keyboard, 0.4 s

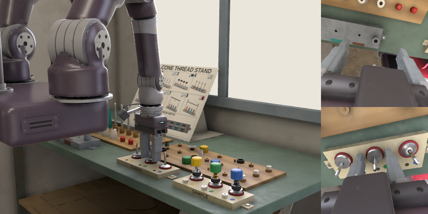R -31 348 1174, -1 100 0, 64 0 -77, 42. L -232 195 1446, 0 100 0, 65 0 -76, 94. Base. Camera 385, 0 17 99, 100 1 0

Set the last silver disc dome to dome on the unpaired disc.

R> d9 r18 w11 e1 z3
